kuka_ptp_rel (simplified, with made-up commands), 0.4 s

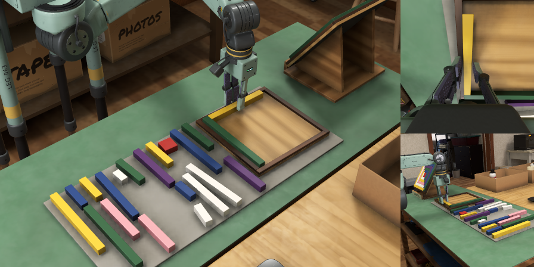R joints -95 103 84 112 -105 -91 -104, 581 276 843, 0 0 -100, 100 -5 0, 24. Torso joints 570. Base. Camera 1419 -580 1769, -57 50 -66, 66 75 0

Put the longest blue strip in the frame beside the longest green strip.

PTP_REL {A1 -0.12, A2 1.54, A3 -0.87, A4 -0.43, A5 -1.62, A6 -0.24, A7 0.54}
GRIP(23.6)
SET_torso({t1 -1.1})
